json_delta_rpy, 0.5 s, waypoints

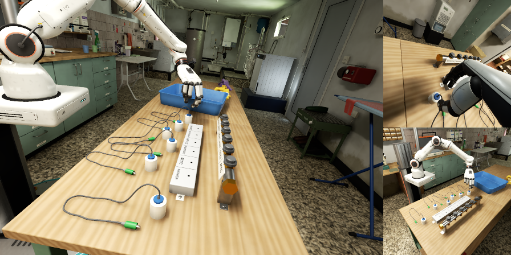R 680 253 125, 0 0 -100, 56 -83 1, 52, tips 22 29 176, 34 103 178, 9 103 178, -14 57 93, -31 56 84. Base. Camera 577 -721 421, 12 90 -42, 99 -7 12

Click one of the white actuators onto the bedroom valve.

{"arm": {"position": {"x": -1.6, "y": 1.1, "z": -24.6}, "rotation": {"roll": 0.1, "pitch": 0.3, "yaw": 0.1}, "grip": 0.34, "thumb": {"thumb_x": 0.0, "thumb_y": 5.0, "thumb_z": 0.0}, "index": {"index_x": 0.0, "index_y": -2.0, "index_z": 0.0}, "middle": {"middle_x": 0.0, "middle_y": -3.0, "middle_z": 0.0}, "ring": {"ring_x": -0.1, "ring_y": 0.0, "ring_z": 0.0}, "little": {"little_x": 0.4, "little_y": 0.0, "little_z": 0.0}}, "base": {"forward": -0.3, "left": -0.5, "turn_left": 0.0}}
